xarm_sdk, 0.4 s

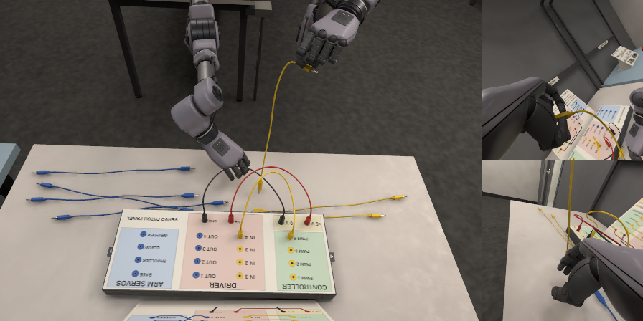R 701 -66 61, -20 21 -96, 66 75 3, 31, tips 15 24 124, 23 70 126, 5 70 125, -13 70 121, -33 71 109. L 712 66 410, 40 -35 -85, -69 49 -53, 0, tips 16 -35 108, 22 -55 110, 5 -45 63, -12 -43 56, -28 -40 50. Base. Camera 1288 -82 839, -61 3 -79, -1 100 4
right.set_servo_cartesian([701.0, -65.5, 61.0, 178.4, -17.1, 138.9])
right.set_gripper_position(277)
right.move_thumb(15.0, 23.8, 124.2)
right.move_index(22.5, 69.9, 125.5)
right.move_middle(5.0, 70.3, 125.4)
right.move_ring(-12.9, 70.3, 121.4)
right.move_little(-33.1, 71.1, 108.9)
left.set_servo_cartesian([712.2, 65.6, 409.6, -148.2, -2.7, -127.0])
left.set_gripper_position(0)
left.move_thumb(15.6, -35.2, 107.7)
left.move_index(21.6, -55.5, 109.6)
left.move_middle(5.0, -44.6, 62.7)
left.move_ring(-11.7, -42.5, 55.5)
left.move_little(-27.8, -40.3, 50.5)
base.move(0.0, 0.0, 0.0)

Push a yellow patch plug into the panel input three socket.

right.set_gripper_position(278)
right.move_thumb(14.8, 24.2, 124.5)
right.move_index(22.2, 69.2, 125.5)
right.move_middle(5.0, 69.7, 125.4)
right.move_ring(-12.8, 69.8, 121.4)
right.move_little(-32.9, 71.3, 108.9)
left.set_servo_cartesian([712.2, 65.6, 409.8, -148.2, -2.8, -127.0])
left.move_thumb(20.1, -51.4, 99.5)
left.move_index(20.6, -38.5, 96.6)
left.move_ring(-11.6, -42.6, 55.4)
left.move_little(-27.6, -40.4, 50.4)
base.move(0.2, 0.0, 0.0)
